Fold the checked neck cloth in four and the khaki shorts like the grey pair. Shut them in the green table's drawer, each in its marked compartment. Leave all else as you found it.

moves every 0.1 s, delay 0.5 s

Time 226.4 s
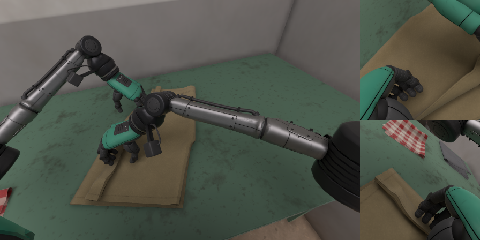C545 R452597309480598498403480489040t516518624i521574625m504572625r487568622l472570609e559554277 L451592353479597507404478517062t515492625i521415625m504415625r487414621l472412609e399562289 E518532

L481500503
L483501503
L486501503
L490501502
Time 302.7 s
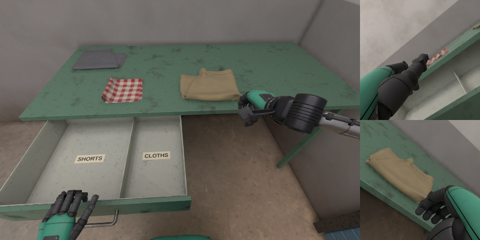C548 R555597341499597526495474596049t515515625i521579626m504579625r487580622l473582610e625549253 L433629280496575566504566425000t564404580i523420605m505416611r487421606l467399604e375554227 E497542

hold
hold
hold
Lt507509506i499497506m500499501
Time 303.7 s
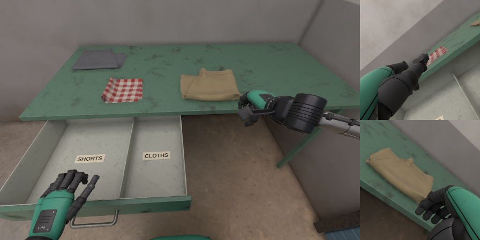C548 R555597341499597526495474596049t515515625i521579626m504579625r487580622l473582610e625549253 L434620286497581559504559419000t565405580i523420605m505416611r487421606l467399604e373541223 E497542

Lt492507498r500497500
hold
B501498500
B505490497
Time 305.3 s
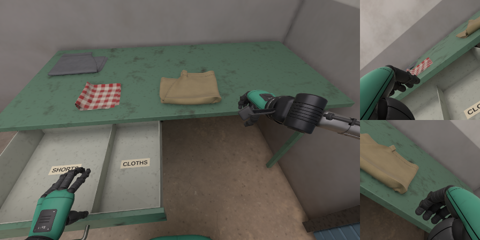C548 R555598341498597526496474597049t515515625i521579626m504579625r487580622l473582610e623548252 L433620286496581558504558419096t515512623i521396625m504393625r488394622l473399604e371541222 E497542

hold
hold
hold
R500501503t500502500i500498500m500498500r500498500l500498500 L502499506t500496501i500505501m500505500r500504500l499505503
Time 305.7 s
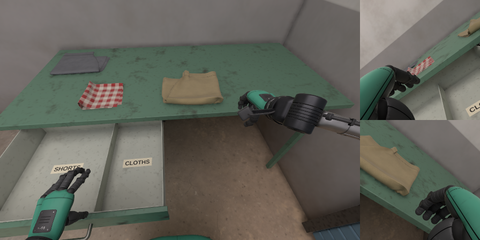C548 R555597341499597526495474596049t515515625i521579626m504579625r487580622l473582610e625549252 L433620286497581559504559419096t515512623i521396625m504393625r488394622l473399604e372541223 E497542

R499501505 L502500511t500490501i500510501m500510500r500510500l500510504
R498502508 L503500519t500489501i500510500m500512500r500512500l500511504
R497502511 L505500525t499488500i500507499m500512500r500511500l500512502
R497503514499500500500 L508500531t499489500i500507499m500512500r500511500l499509500
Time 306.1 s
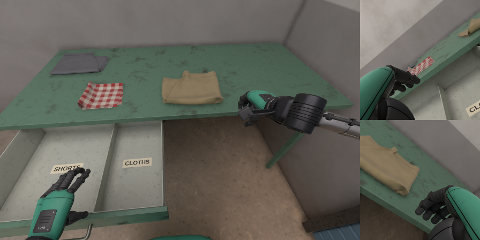C548 R555597341499597526495474596049t515515625i521579626m504579625r487580622l473582610e626549253 L434620286497581559504559419096t515512623i521396625m504393625r488394622l473399604e373541223 E497542

R497504517 L509500536499501500500t500488500i500511500m500512500r500512500
R496504519 L511499540t500488500i500511500m500512500r500512500
R495505519 L513499542t500498500i500501500m500501500r500505500l500497500
R495505519 L515499542t501488499i500505500m500503500r500504500l501500500
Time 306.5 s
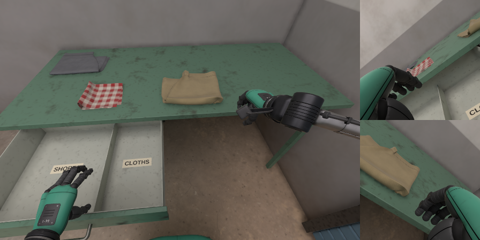C548 R555598343499597526495474596046t515516625i521577626m504577625r487578622l473580610e624550254 L434620291497581559504559419083t516503625i521406626m504403625r488403622l473411609e373543224 E497542

R496505519499500500500 L516499542499500500500t500498500m499503500l500501500
R496504519 L518498541497501500500t500498500
R496504519 L519496540496501500500t500492499i500505499m500503499e511513530
R496504518500500500500 L521493539495501500500t500501500i501500500m500501500
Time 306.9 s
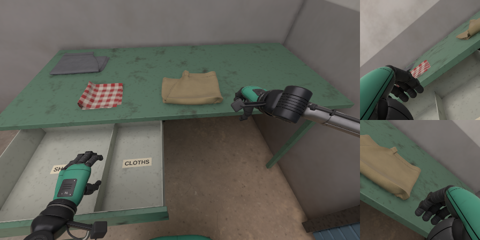C548 R553599350499597525495475597046t515516625i521577626m504577625r487578622l473580610e621554259 L438620305497582558504558418055t515488625i521418626m505418625r488418622l472420609e374549230 E497542

R496504518499500500500 L523490539494500500500i500499500
R496504518 L525488538493500500500
R496504517499500500500 L526487537493501500500
R497504517 L527487537493501499500
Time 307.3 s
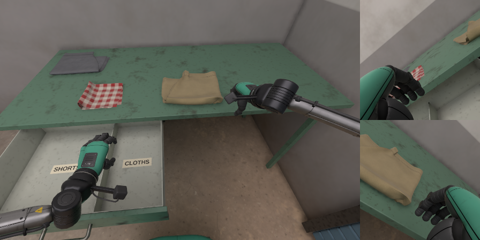C548 R552601357499597524495476597046t515516625i521577626m504577625r487578622l473580610e617558264 L444620323497583556504556417046t515483624i521423626m504422625r488422622l472420609e377558240 E497542

R496504518 L528488537493501499500e524501537
R496504518499500500500 L528490537493501500500
R496504518 L527491537494501500500
R496503518e489500513 L529494538494501499500
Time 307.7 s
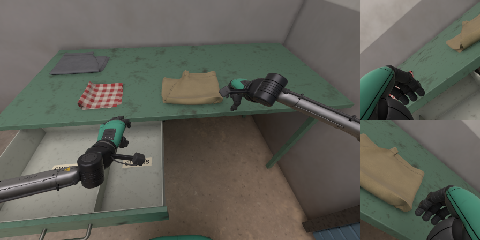C548 R550603365499597522495478597046t515516625i521577626m504577625r487578622l473580610e613561270 L454617339498587549504549413045t515483624i521423625m504423625r488422622l472420609e384562254 E497542

R495503518500500501500 L532494539494502499500
R495503519 L534495539493503499500
R495504520499499501500 L534496540493503499500e541493530
R495504520499499501500 L531497539494503498500e542491527
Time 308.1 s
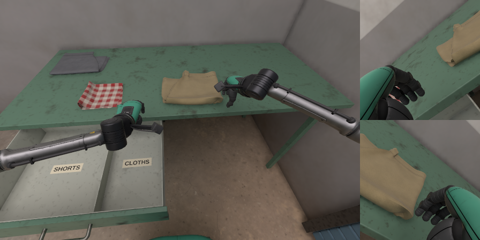C548 R548605372499598521495479598046t515516625i521577626m504577625r487578622l473580610e608564275 L465612354499592540503540408046t515484624i521423625m504423625r488422622l472420609e393563269 E497542

R496504519 L527497538494502499500
R497505517500500501500 L518498533494502499500
R498507516499499501500 L510501528495502499500
R499513514498499501500 L502509522496501499500
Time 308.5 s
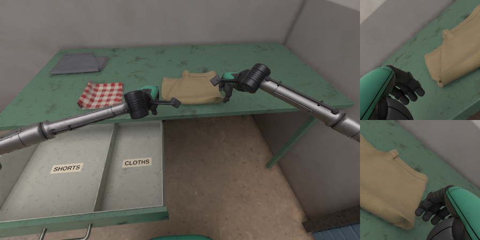C548 R546607380498598520495480598046t515516625i521577626m504577625r487578622l473580610e603564280 L478610369501595530500530405046t515484624i521423625m504423625r488422622l472420609e408563282 E497542

R499517512497500500500 L499516517497500500500
R500517509497500500500 L498518512497500500500
R500513506498500500500 L499515508
R501507503 L500508504
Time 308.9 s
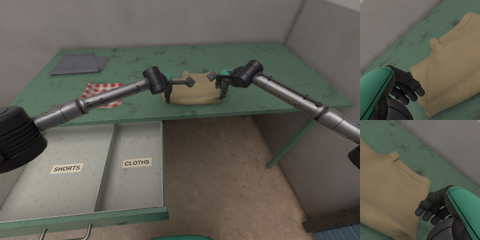C548 R544609388496598519494481598046t515516625i521577626m504577625r487578622l473580610e597565285 L489610384503598520497520402046t515484624i521423625m504423625r488422622l472420609e425560292 E497542

L500503501500500500500
R500499500
hold
hold
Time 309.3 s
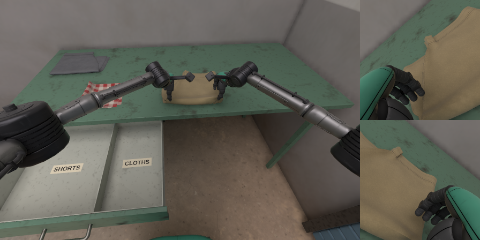C548 R544614392496599515494485599046t515516625i521577626m504577625r487578622l473580610e591566288 L490614391504599515497515401046t515484624i521423625m504423625r488422622l472420609e434560294 E497542

hold
R500503499 L500503500
R500507499 L500507499
R500511500 L500511499
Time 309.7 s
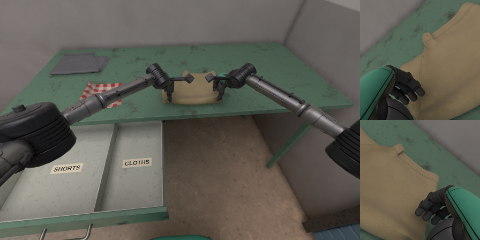C548 R544617394495599514494486599046t515516625i521577626m504577625r487578622l473580610e590566289 L490617393504599513496514401046t515484624i521423625m504423625r488422622l472420609e436560294 E497542

R500512500 L500512500
R500513499 L500513500
R500513499 L500513499
R500512499 L500511499
R500509500 L500509499
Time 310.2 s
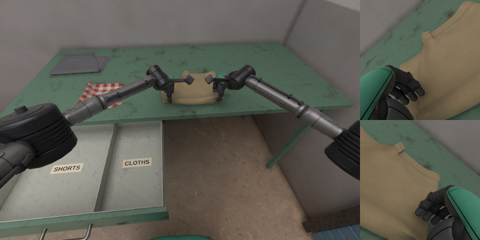C548 R544619394495599514494486599046t515516625i521577626m504577625r487578622l473580610e590567289 L490619393504599514496514401046t515484624i521423625m504423625r488422622l472420609e437561294 E497542

R500505500
hold
hold
hold
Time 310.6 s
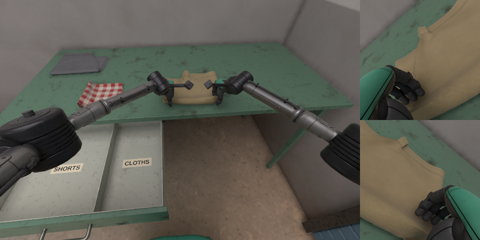C548 R544625393495599514494486599046t515516625i521577626m504577625r487578622l473580610e588569288 L490625393504599514496514401046t515484624i521423625m504423625r488422622l472420609e438563293 E497542

Rt500505500i500494500m500495500r500495500l500497500 Lt500495500i500505500m500505500r500505500l500505500
hold
Ri500494500m500495500r500494500l500497500 Li500505500m500505500r500505500l500505500
Rt500505500i500494500m500495500r500494500l500497500 Lt500496500i500505500m500505500r500506500l500505500
Ri500493500m500495500r500494500l500497500 Lt500496500i500505500m500505500r500506500l500505500
Rt500505500i500493500m500495500r500494500l500497500 Lt500496500i500506500m500505500r500506500l500505500
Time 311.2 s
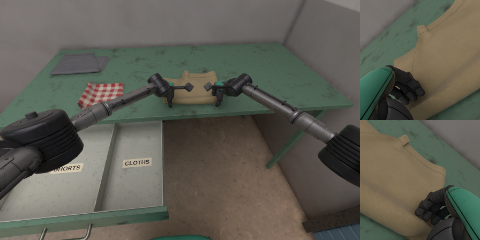C548 R544626394495599514494486599045t515517625i521577626m504577625r487578622l473580610e588569288 L490626393504599514496514401046t515483624i521423625m504423625r488422622l472420609e439564293 E497542

Rt500505500i500492500m500495500r500494500l500496500 Lt500496500i500506500m500505500r500506500l500505500
Rt500505500i500492499m500495500r500494500 Lt500496500i500506500m500505500r500506500l500505500
Rt500506500i500491499m500495500r500494499l500496500 Lt500496500i500507500m500505500r500506500l501506500
Rt500506500i500492499m500495500r500494499l500495500 L499503500t500495500i500507500m500505500r500506500l501506500
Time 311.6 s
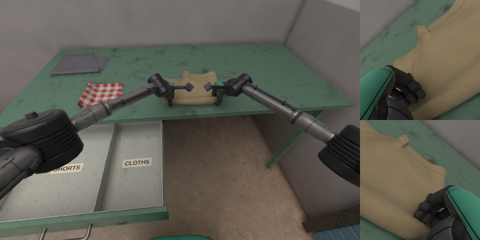C548 R544626394495599514494486599034t515522625i521572626m504571625r487571622l473576610e588569288 L490626393504599514496514401036t515478624i521428626m504428625r488428622l472427609e439564293 E497542

Rt500507499i499492499m500495500r500494500l500495500 Lt500495500i500508499m500505500r500506500l500505500
Rt500508499i499497499m500495500r500495500l500494500 Lt500495500i500509499m500506500r500506500l500505500
Rt500508499m500494500r500495500l500494500 Lt500494500i500509499m500506500r500506500l500505500
Rt500503499m500494499r500494500l500494500 Lt500493499i500503499m500506499r500506500l500505500
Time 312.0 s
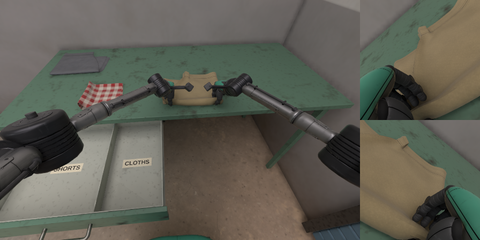C548 R544626394495599514494485599024t515526625i521565626m504566625r487565622l473572610e588569288 L490626393504599514496515401027t515474624i521432626m504432625r488435622l472432609e439564293 E497542

Rm500493499r500494500l500494500 Lt500496499m500507499r500506499l500505500
Rt501515496i500492498m500495498r500498500l500493500 Lm500506499r500505499l500506500
Rt503527491i499487496m500493496 Lm500503499l500506500
Rt504535485i499483493m501491494 Lt501485496i500508498m501503498r500496500l500499500
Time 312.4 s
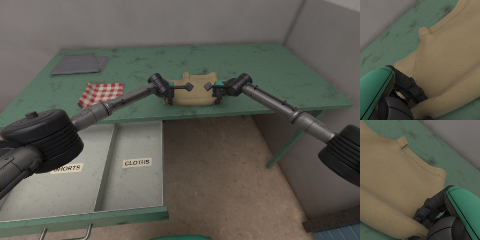C548 R544626394495599514494485599015t515530625i521560626m504560626r487557622l472565610e588569288 L490625393504599514496515401018t515471625i521438626m504437626r488444622l472440609e439564294 E497542

Rl500498499 Lt502474491i499514495m501506497
Lt503466486i499518493m501508496
Rm500490496 Lr500499500
Lm500509496
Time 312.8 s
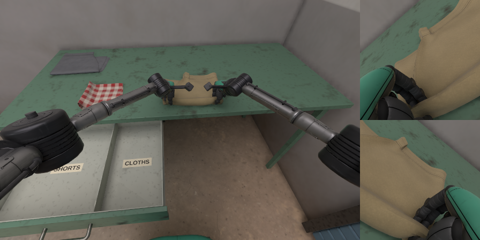C548 R544626394495599514494485599012t515531625i521559625m504557627r487551622l472557610e588569289 L490625393504599514496515401014t515470625i521440626m504442626r488451621l472447610e439564294 E497542

Ri499483493r501498499 Li498518493r500501500l500501500
Ri499482493 Lr500502500
Lm501510496
Lt502472486
